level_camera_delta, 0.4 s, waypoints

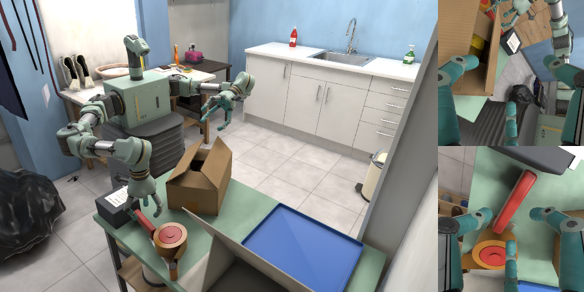R -239 675 720, -1 100 1, 75 0 66, 60, tips 0 -38 147, 33 19 147, -33 19 147. L -34 483 1055, -64 46 -62, -32 -89 -32, 99, tips 0 58 147, 50 -29 146, -50 -29 147. Base. Camera 1544, 1 50 87, 100 -1 0

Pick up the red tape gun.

R508572494499500500501t500500500i500500500m500500500 L500500500500500500501t500500500i500500500m500500500 B500500500
